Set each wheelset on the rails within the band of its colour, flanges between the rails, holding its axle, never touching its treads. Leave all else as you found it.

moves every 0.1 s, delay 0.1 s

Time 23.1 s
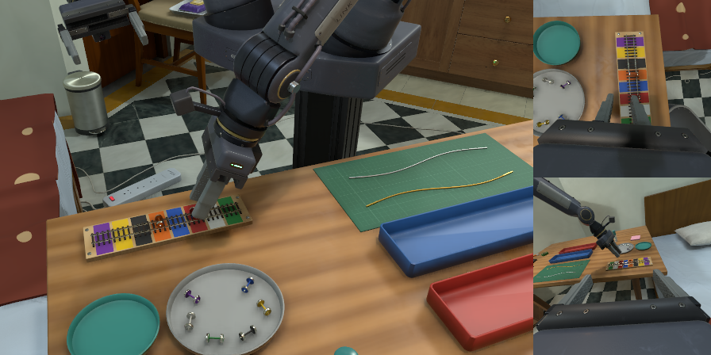C536 R433586458546528416411513456110e415496535 L478619389455589493485500599031e556516423

L518500473500517501500
L518500473500518501500
L519500473500518501500
L518502473500517500500
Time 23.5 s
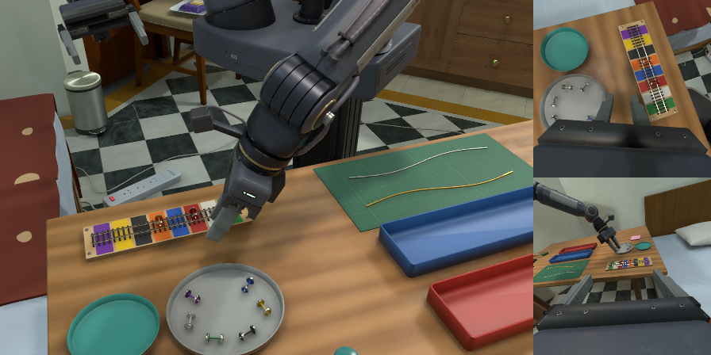C536 R433586458546528416411513456110e415496535 L485619378454588505510500599031e564527418

L517504474500517500500
L515508478500514500500
L513511482499511501500
L507512489499507501500
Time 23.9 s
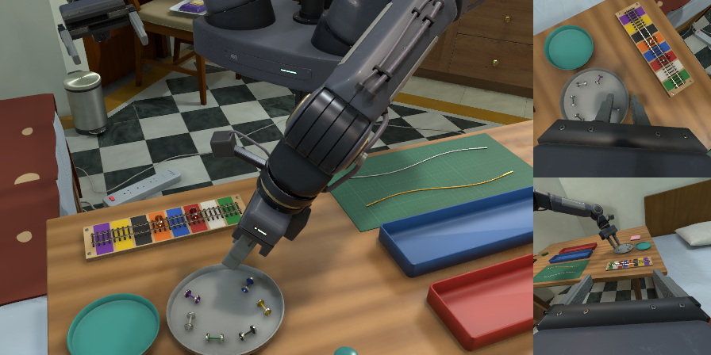C536 R433586458546529416411513456110e415496535 L492622368456588515532499595031e563539415

L504512494500504500500
L502507498
hold
L501499501499500500500
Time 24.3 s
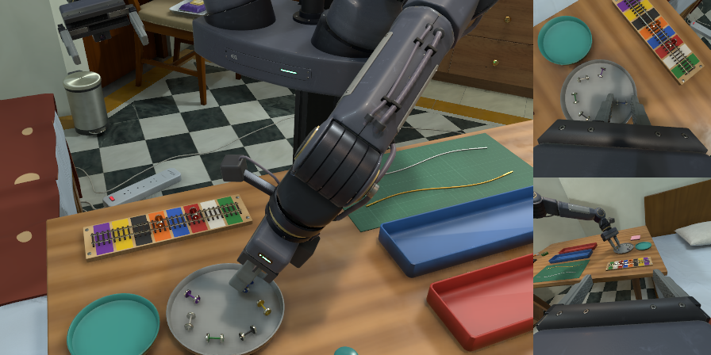C536 R433586458546529416411513456110e415496535 L494626365456588518537499593031e561543414

hold
L500500501
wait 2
L500500500
L501502500
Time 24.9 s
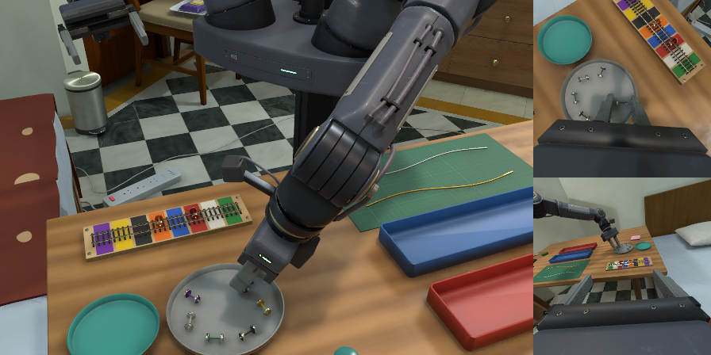C536 R433586458546528416411513456110e415496535 L494626365456588517537500593031e561543414

L501504500
L501505500
L500504500
L500503501
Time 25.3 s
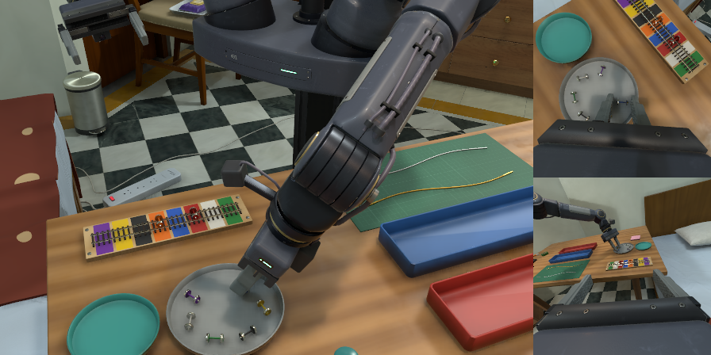C536 R433586458546528416411513456110e415496535 L494628365456588517537500593031e561544413

L501502502
L501502502
L501502501
L500502500
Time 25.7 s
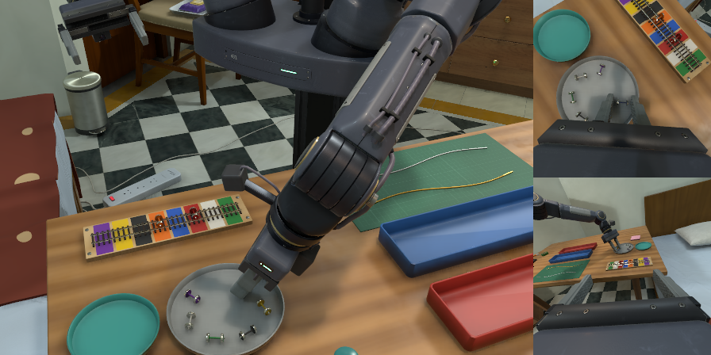C536 R433586458546528416411513456110e415496535 L494629365456588517537500593031e561545413

hold
L500500501
hold
hold
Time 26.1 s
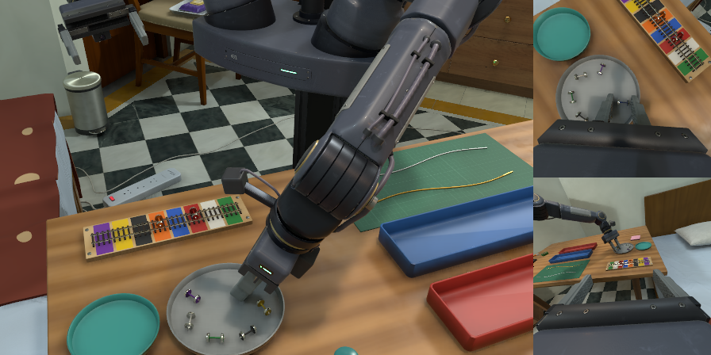C536 R433586458546528416411513456110e415496535 L494630365456588517537500593031e561545413

hold
hold
hold
hold
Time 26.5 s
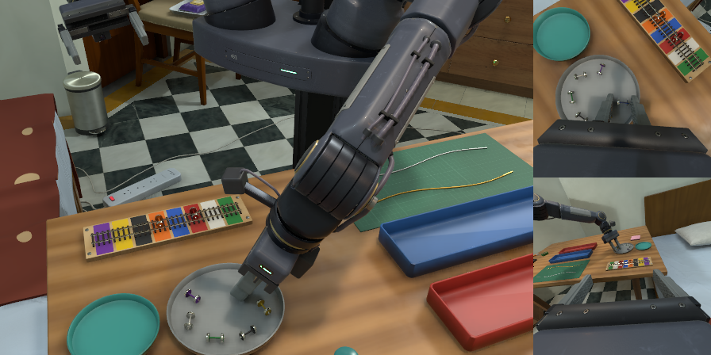C536 R433586458546528416411513456110e415496535 L494630365456588517537500593031e561545413

hold
hold
L500499501500501500497
hold
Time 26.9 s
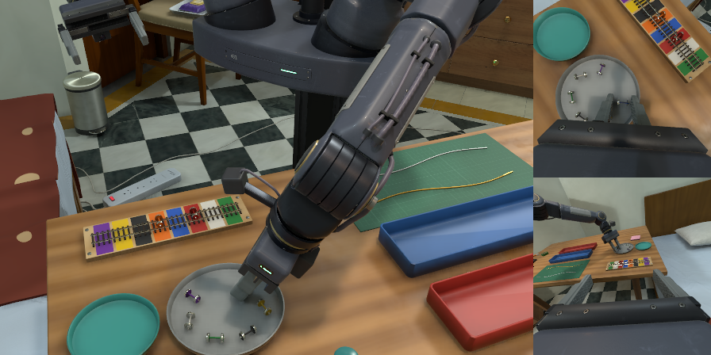C536 R433586458546528416411513456110e415496535 L494630365456588517537500593031e561545413

hold
hold
L501499501500500500497
hold
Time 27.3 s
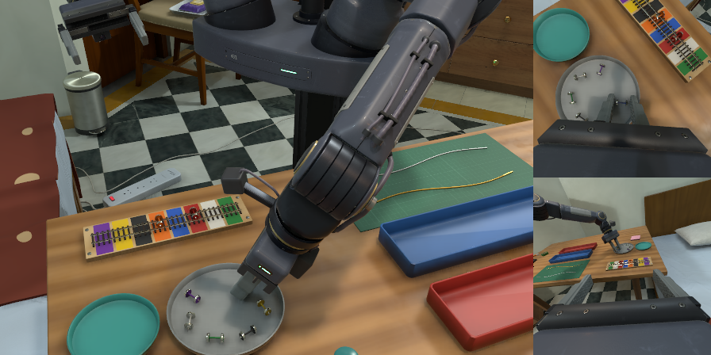C536 R433586458546528416411513456110e415496535 L494630365456588518538500593028e561546413

L501499501500500500497
hold
hold
L500499501500500500496
L500499501500500500508
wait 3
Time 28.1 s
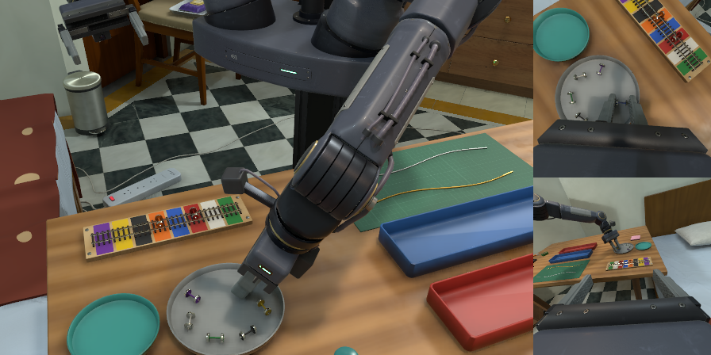C536 R433586458546528416411513456110e415496535 L494630365456588518538500593025e561546413

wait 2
L500493501
L500486501500499500500
L497480504500497500500
L494479509500495500500
L488480515500491500500
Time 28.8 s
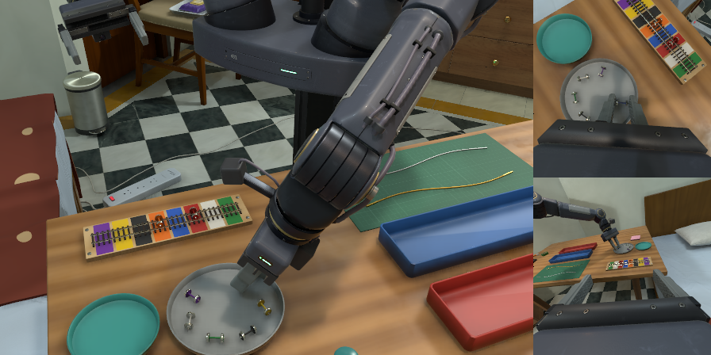C536 R433586458546528416411513456110e415496535 L493624366456588517535500594025e562540414

L484484520500488500500
L480490524500485500500
L478495526500483500500
L477498527500483500500
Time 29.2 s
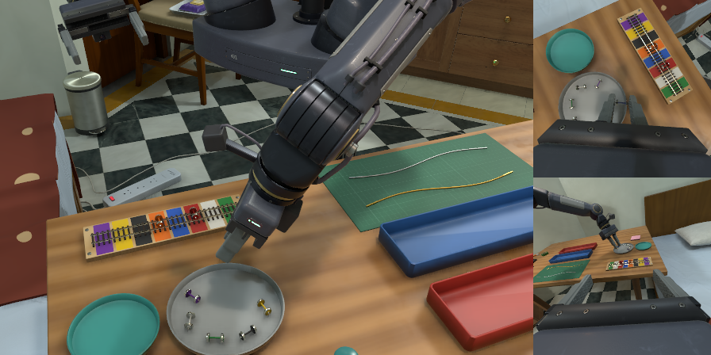C536 R433586458546528416411513456110e415496535 L486619374454588508517500598025e562528418

L477499527500483500500
L478500526500483500500
L477500527500483500500
L476502527500482500500
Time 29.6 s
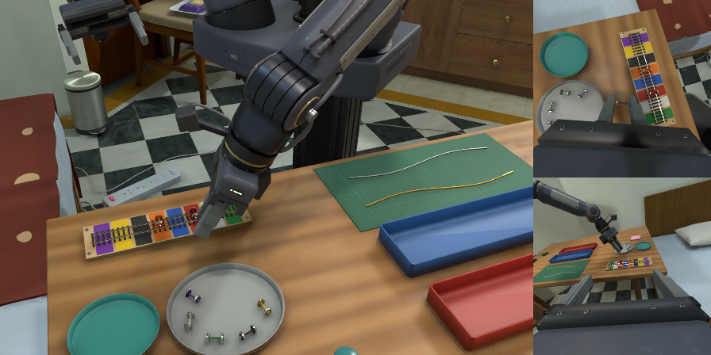C536 R433586458546528416411513456110e415496535 L476619384453588497492499600025e554518422

L478505526500483499500
L481509523500485499500
L486511518500489500500
L492512511500493500500
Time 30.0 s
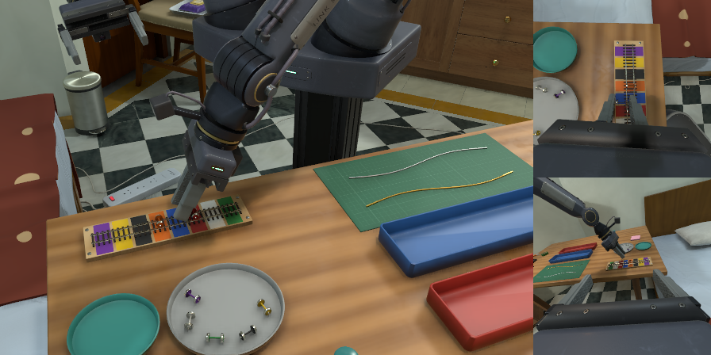C536 R433586458546528416411513456110e415496535 L467622394456589487470500595025e538512428

L496511507499496500500
L498507503499498500500
hold
hold
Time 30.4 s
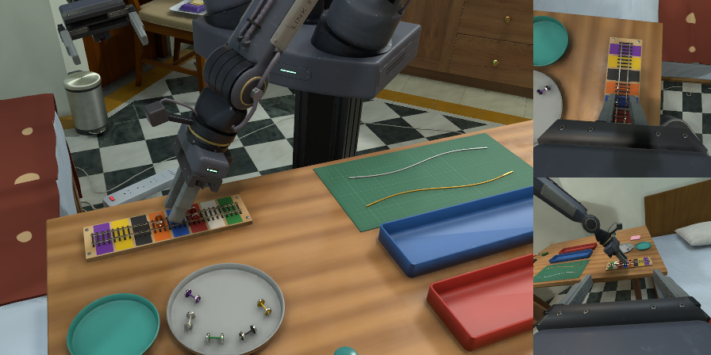C536 R433586458546528416411513456110e415496535 L465626396457589484465500594025e534512429

hold
L501502501
L501504501
L501504501
L501502500
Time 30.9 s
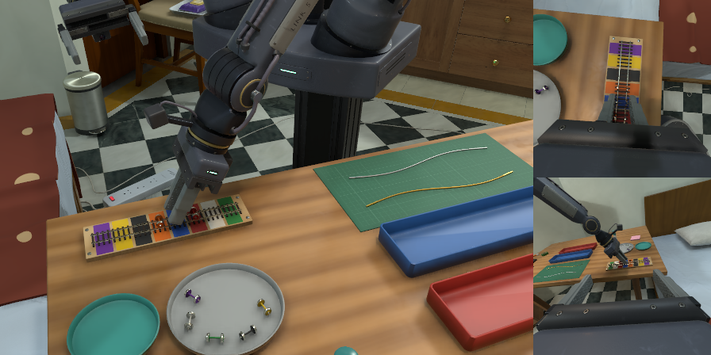C536 R433586458546528416411513456110e415496535 L465627397457589484465500594025e533513429

L501502500
hold
hold
L501501500
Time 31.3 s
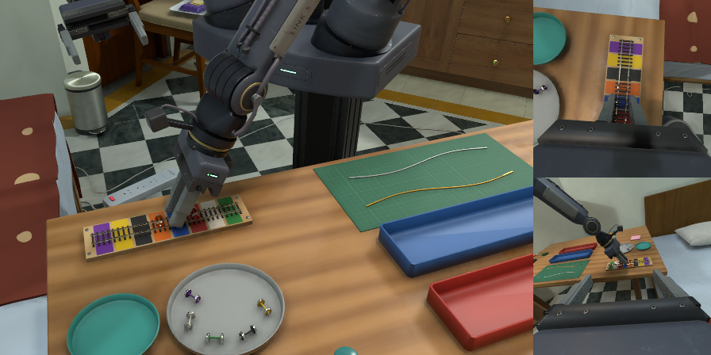C536 R433586458546528416411513456110e415496535 L465628396457589484465500594025e533514428

hold
hold
L501499500
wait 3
L501499500500500500510
L501499500500500500506
hold
hold
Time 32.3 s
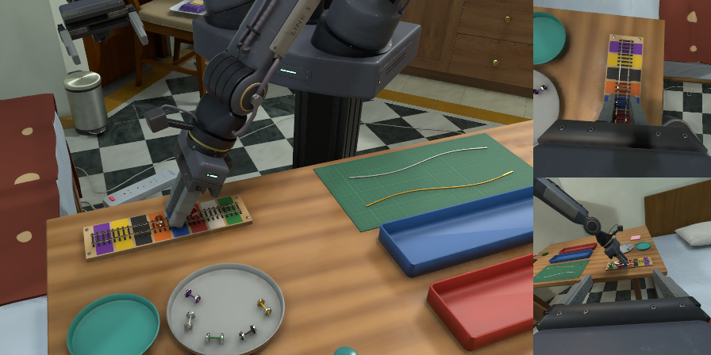C536 R433586458546528416411513456110e415496535 L465628396457589484465500594032e533514428

hold
hold
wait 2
L500494501
L501488500
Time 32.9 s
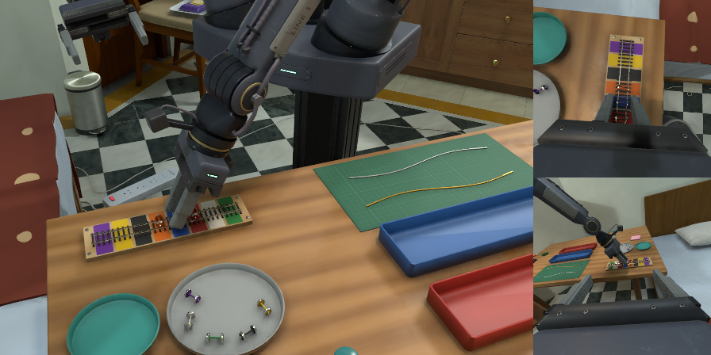C536 R433586458546528416411513456110e415496535 L465628396457589484465500594031e533514428

L505482495500499500500
L511480488500498500500
L519484479500496500500
L525488471500495501500
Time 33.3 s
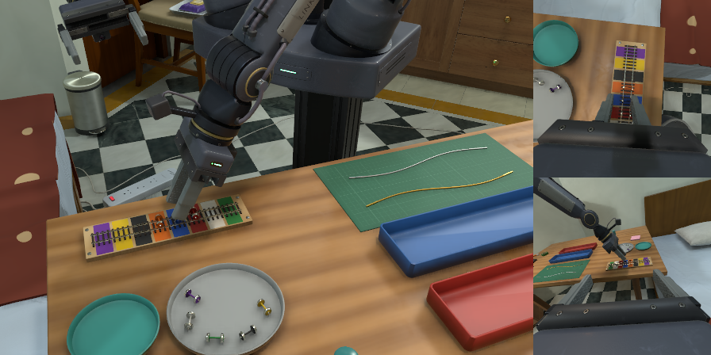C536 R433586458546528416411513456110e415496535 L468621393457589483463500593031e537510430

L530494465500494501500
L534497460500494500500
L534499459500494500500
L534500460500494500500
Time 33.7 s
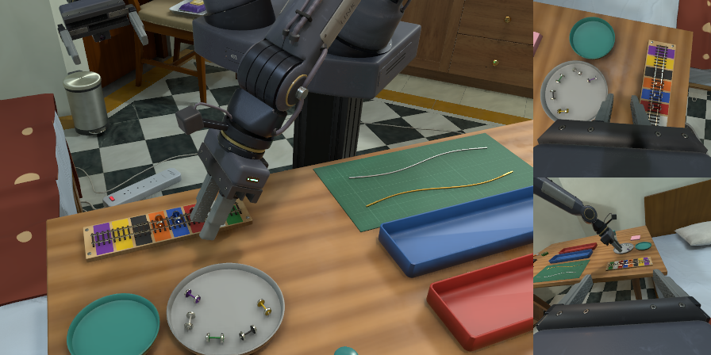C536 R433586458546528416411513456110e415496535 L482619376459589479455500589031e550513425

L534502459499493501500
L534504460499493501500
L529508466500494500500
L523511474500496500500
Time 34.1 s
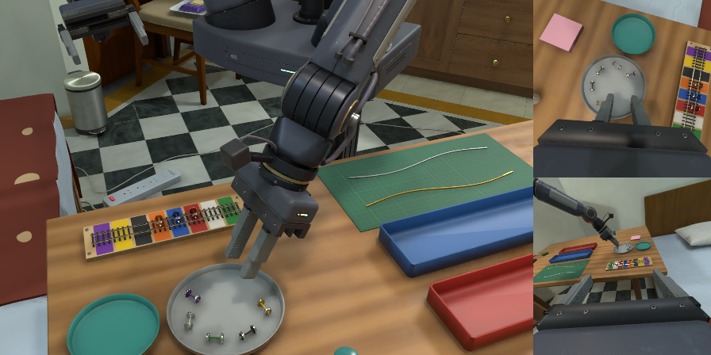C536 R433586458546528416411513456110e415496535 L494620362460588475448500585031e556517422

L514513483
L508511491499499500500
L504507497
L502502500500499500500
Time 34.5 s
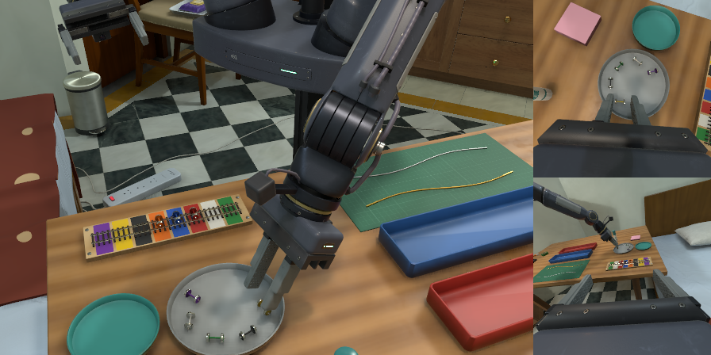C536 R433586458546529416411513456110e415496535 L500626355461588474445500584031e559524419

hold
hold
L499500500
L499502500
L499504500500501500500
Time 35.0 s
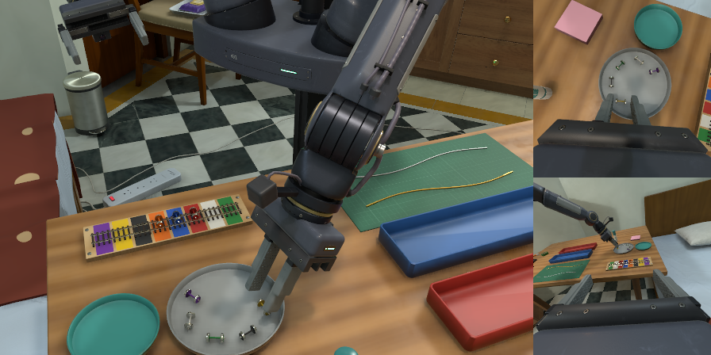C536 R433586458546528416411513456110e415496535 L499626355461588474445500583031e559525419

L500505500
L501505501
L501504501
L500504501
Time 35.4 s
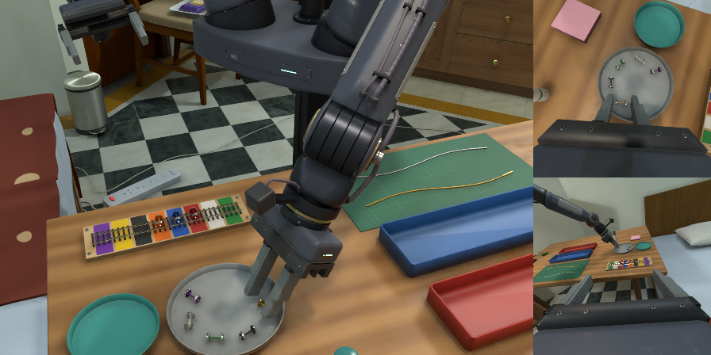C536 R433586458546528416411513456110e415496535 L499628355461588475445500584031e559526418

L500503501
L501502501
hold
hold
